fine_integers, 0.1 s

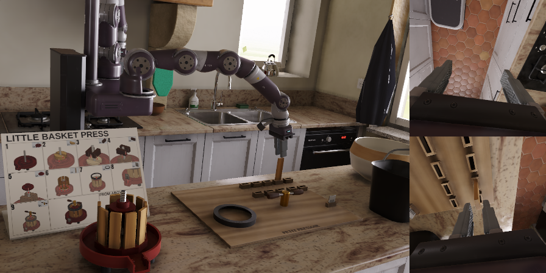R 643 -341 148, 20 0 -98, 2 100 0, 22. L 191 415 355, 0 0 -100, 0 100 0, 94. Base. Camera -498 -1582 623, 51 82 -26, 86 -50 10
64325,-34071,14754,341,29413,-19,2170,19129,41546,35457,-1,-31403,15,9400,0,0,0

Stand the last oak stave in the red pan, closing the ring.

64732,-34152,13021,347,29373,-30,2171,19116,41533,35456,-1,-31404,7,9400,14,-4,-1
